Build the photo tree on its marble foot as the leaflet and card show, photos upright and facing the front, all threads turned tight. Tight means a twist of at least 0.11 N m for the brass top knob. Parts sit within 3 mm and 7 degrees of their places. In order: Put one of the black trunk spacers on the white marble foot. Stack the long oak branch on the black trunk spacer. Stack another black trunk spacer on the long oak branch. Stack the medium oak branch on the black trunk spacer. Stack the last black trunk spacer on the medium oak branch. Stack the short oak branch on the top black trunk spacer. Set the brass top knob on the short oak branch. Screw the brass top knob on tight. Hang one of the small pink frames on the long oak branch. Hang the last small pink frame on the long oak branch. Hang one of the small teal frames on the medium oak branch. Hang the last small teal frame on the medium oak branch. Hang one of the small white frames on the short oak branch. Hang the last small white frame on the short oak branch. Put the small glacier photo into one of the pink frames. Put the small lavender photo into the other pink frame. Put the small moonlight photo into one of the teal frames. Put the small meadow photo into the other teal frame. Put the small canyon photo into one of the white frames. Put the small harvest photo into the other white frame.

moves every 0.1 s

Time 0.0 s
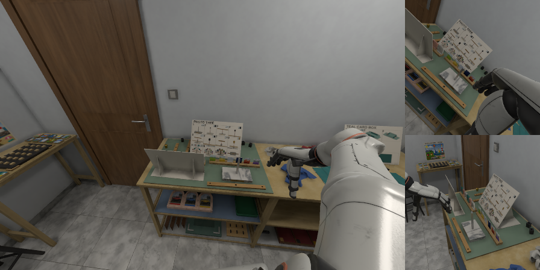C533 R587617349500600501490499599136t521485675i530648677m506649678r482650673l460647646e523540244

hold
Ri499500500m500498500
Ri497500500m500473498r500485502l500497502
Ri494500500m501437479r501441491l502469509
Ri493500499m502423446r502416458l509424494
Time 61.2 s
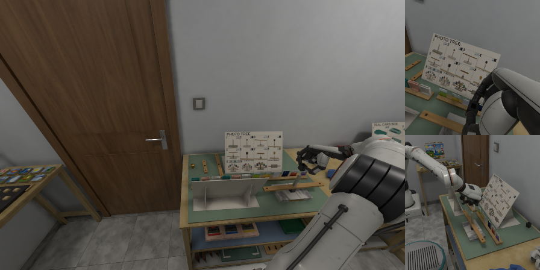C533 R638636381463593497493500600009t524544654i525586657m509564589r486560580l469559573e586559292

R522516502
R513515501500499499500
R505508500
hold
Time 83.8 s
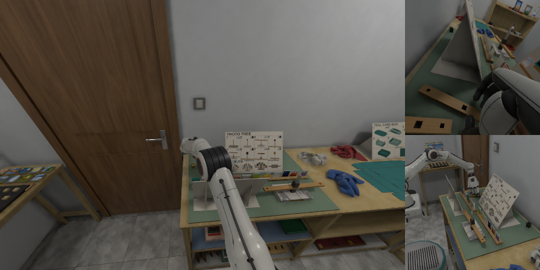C533 R516687429506597525597500476022t524536654i524598656m509562606r486557594l470556585e512580330

R501498499
hold
hold
R501501499
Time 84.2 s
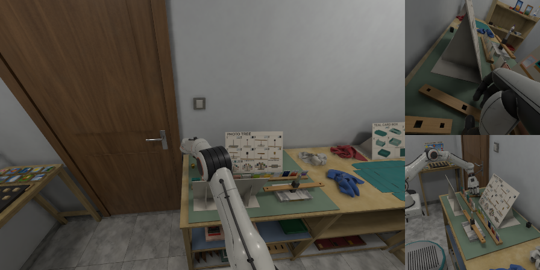C533 R516687429506597525597501476022t524536654i524598656m509562606r486557594l470556585e513580330

R501503498500500499500
R501505498
R501505500
R502504501
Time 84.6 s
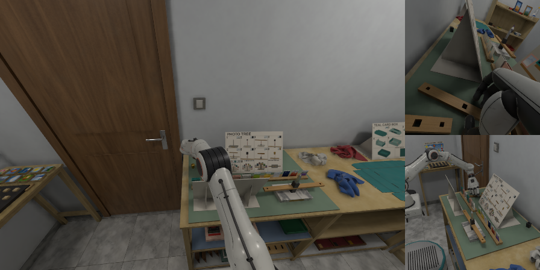C533 R516689429507597525597500476022t524536654i524598656m509562606r486557594l470556585e512581331

R502504501
R501504501
R501505500
R501504499
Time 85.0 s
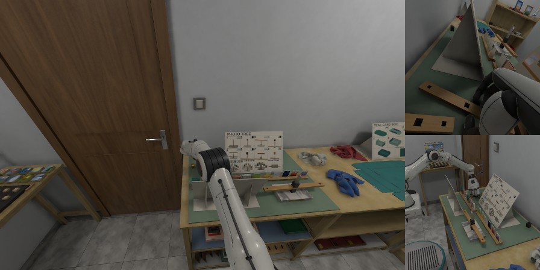C533 R516692430507597525597500476022t524536654i524598656m509562606r486557594l470556585e512583332

R501504499
R501505499
R501499499
Rt500499501
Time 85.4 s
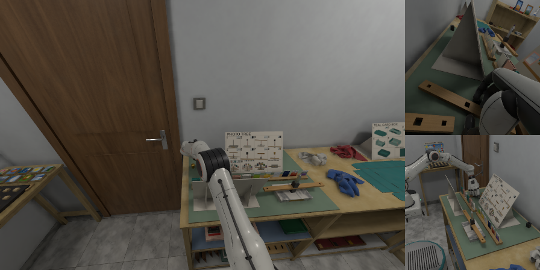C533 R516692430506597525597500476022t524536654i524598656m509562606r486557594l470556585e512583332

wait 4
Rt500503500i500497500
Rt501505500i501495500
hold
Ri500495500
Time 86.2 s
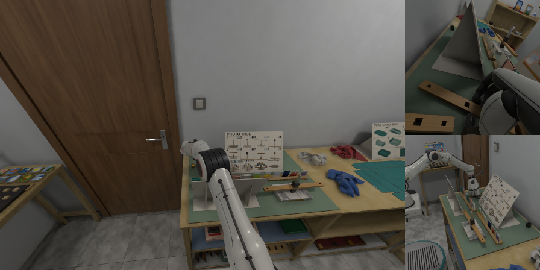C533 R516692430506597525597500476017t524540654i525594656m509562605r486557594l470556585e512583332

Rt500502500i500495500
Ri500495500
Rt500502500i501495500
Rt500503500i501495500
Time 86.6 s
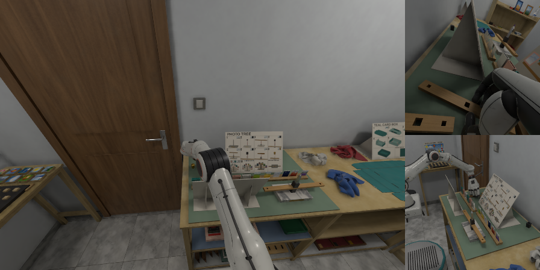C533 R516692430507597525597500476012t525542654i525589657m509561605r486557594l470556585e512583332

Rt500503500i501495500
Rt500499500i500499499
Rt500505498i500494497m500500498r500500498l500500498
Rt501511495i502489494m500500495r500500496l500500496
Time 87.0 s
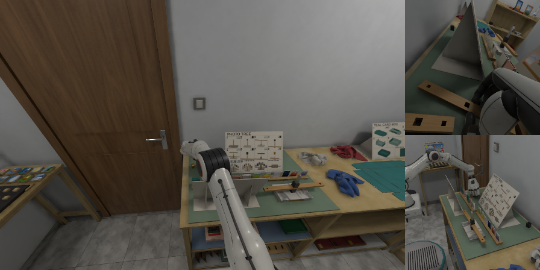C533 R516692430506597525597500476009t525543654i525586656m509561604r486557593l470556584e512583332

Rt502516494i503485493r500500496l501500496
Rm500500495r500500496l501501496
Rt501516494i502484493m500500496r500500496l501501496
Rm500500496r500500496
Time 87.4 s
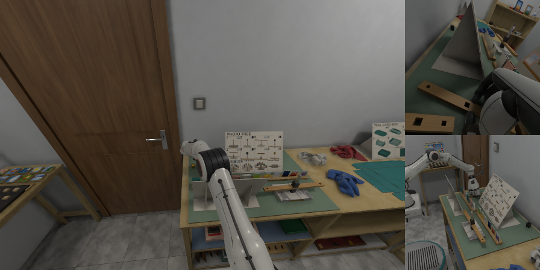C533 R516692430507597525597500476008t524544654i525586657m509561598r486557587l470557578e512583332

Rm500500496r500501496l500501497
Rm500500496r500501496l500501497
Rm500500496r500501496l500501497
Rm500501496r499501496l500501497
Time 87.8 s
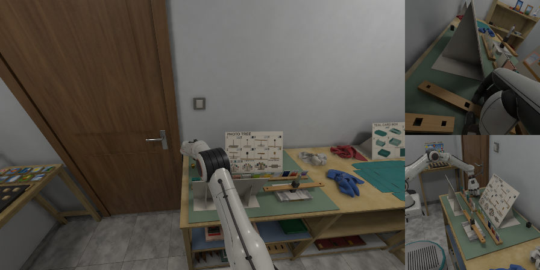C533 R516692430507597525597500476008t524544654i525585657m509562592r486558582l470558574e512583332

hold
Rm500502498r499502498l500501498
hold
R501497499
R502488499m500501499r500502499
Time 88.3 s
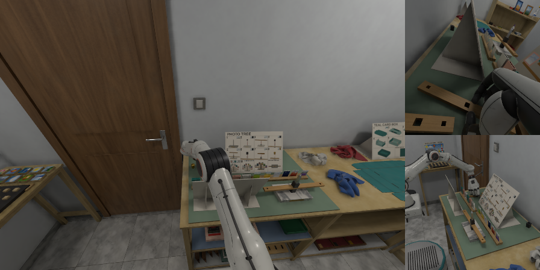C533 R516692430507597525597500476009t524544654i525585657m509564590r486560580l469559572e512583332

R504476498500498500500
R510465496500495500500
R517460493499492500500
R523456492499489500500
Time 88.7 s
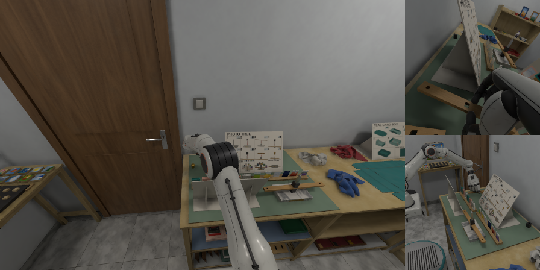C533 R522676428504597525599500486009t524544654i525585657m509564589r486561579l469559572e516572326

R525453491500487500500
R526453490500486500500
R526453490500485500500
R527452490500483500500
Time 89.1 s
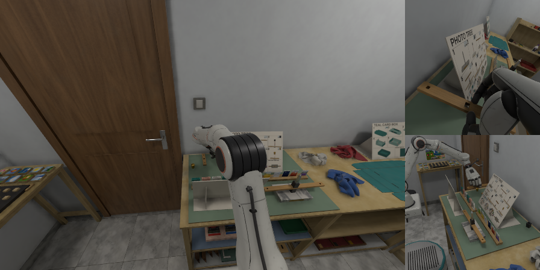C533 R532656424497597526600500509009t524544654i525585657m509565589r486561579l469559572e525555311

R527453489500483500500
R528452490500482500500
R528453490500482500500
R532458488500481500500
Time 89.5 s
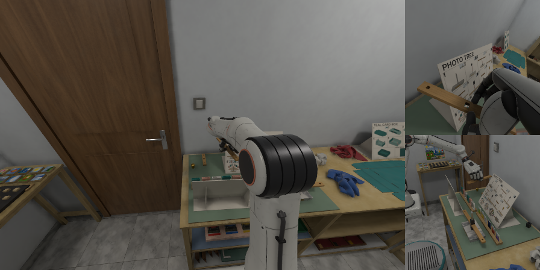C533 R544635420490597524593500538009t524544654i525585657m509565589r486561579l469559572e534544293

R537465486500481500500
R543477484500481500500
R547487482500481500500
R544495483501483500500
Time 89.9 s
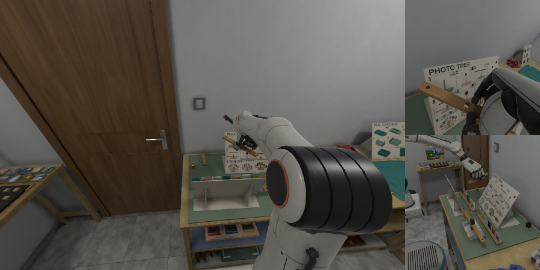C533 R563627414484597520577500563009t524544654i525585657m509565589r486561579l469559572e540540278

R540498485501485501500
R536499486500486500500
R535499487501487500500
R533499488501487500500
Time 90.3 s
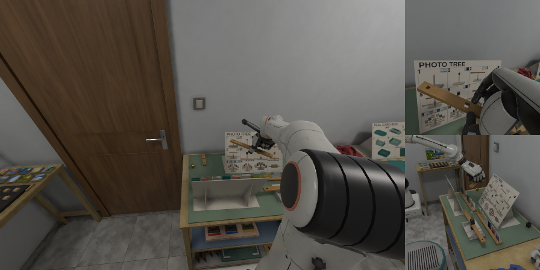C533 R578627408479596516562500578009t524544654i525585657m509565589r486561579l469559572e543539274

R533499488500487500500
R532499488500488500500
R533499487501487500500
R537500486501486500500
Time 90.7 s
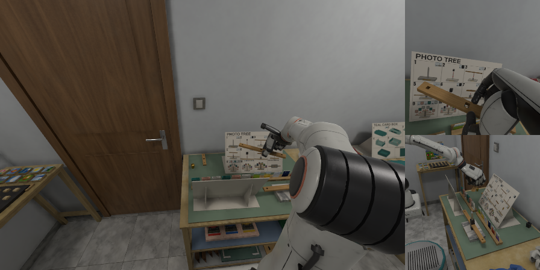C533 R593627403477596512545499589009t524544654i525585657m509565589r486561579l469559572e548540276

R540499485500485501500
R545502483500483501500
R548505482500483500500
R549509482500483500500
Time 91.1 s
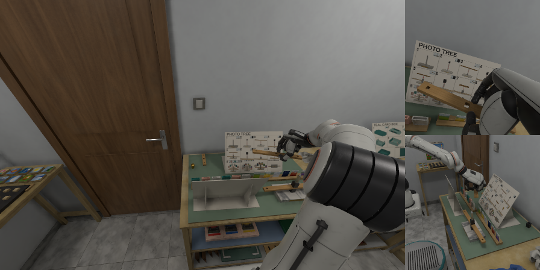C533 R610628397475596507524499597009t524544654i525585657m509565589r486561579l469559572e558543282

R549513482500483501500t503516494
R548516482500485501500
R546518482500486501500
R540518484500488500500
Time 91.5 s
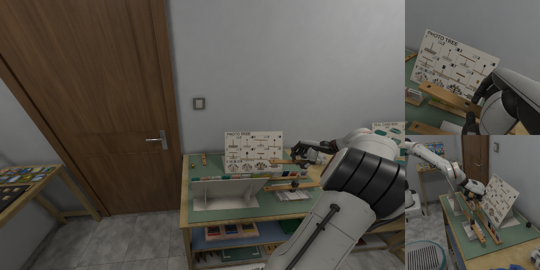C533 R634635388473596500498499600009t525544654i525585657m509565589r486561579l469559572e576552290

R533518487500491500500
R523517490500494500500
R515518493499497500500
R507513496
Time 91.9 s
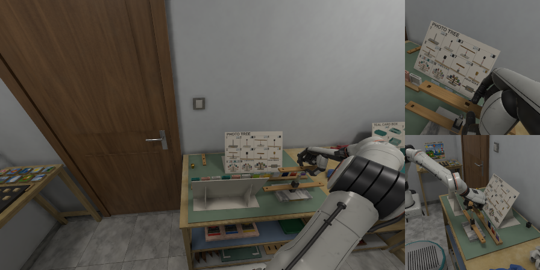C533 R643644384472596498490500599009t525544655i525585657m509565589r486561579l469559572e587561294

hold
R499499499
hold
R499499499500499500500
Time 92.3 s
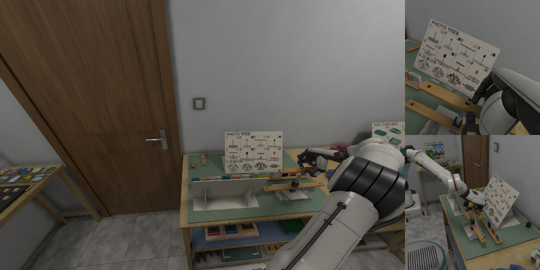C533 R644644384473596497490500599009t525544655i525585657m509565589r486561579l469559572e588561294

hold
R499500499
R499502497502499499500
R499504495
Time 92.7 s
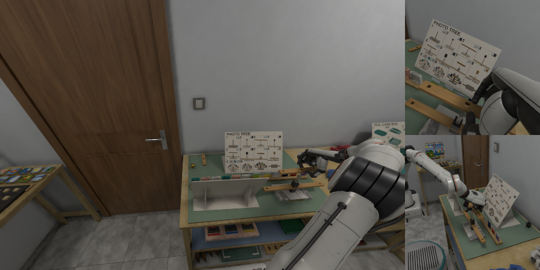C533 R644645384473596498488498599009t525544655i525585657m509565589r486561579l469559572e588561294

R499507494
R498509495
R498510497
R499509499
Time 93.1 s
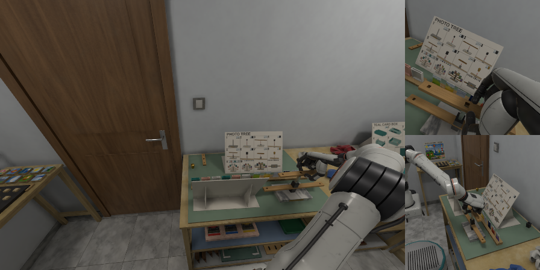C533 R643650382473596499488498599009t525544655i525585657m509565589r486561579l469559572e588561294

R499507500
R499506499
R499505499501500499500
R499504499
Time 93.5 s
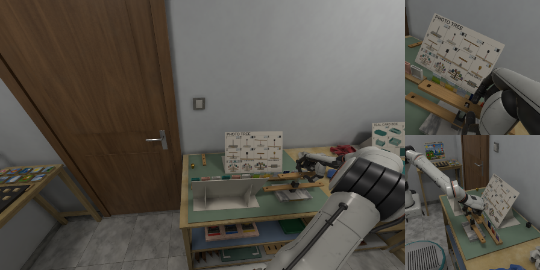C533 R644652382474597499488498599009t525544654i525585657m509565589r486561579l469559572e589562294

R499503500
R499503500
R499503500
hold
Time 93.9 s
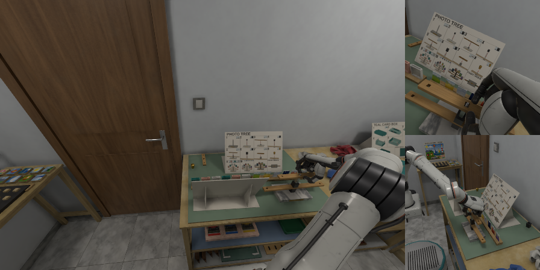C533 R644654382474597499488498599010t525544655i525585657m509565589r486561579l469559572e589562294

hold
R498500500
R499509500
R499518499
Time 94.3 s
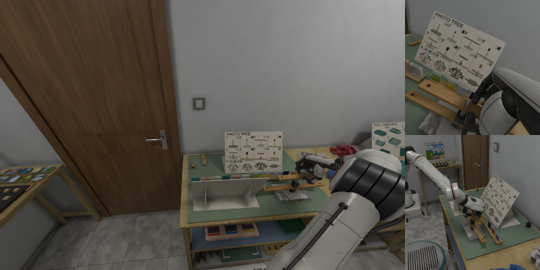C533 R644657382474597499488498599010t525544655i525585657m509565589r486561579l469559572e589562294

R499524499
R499522500500500500500
R499518500
R499512500
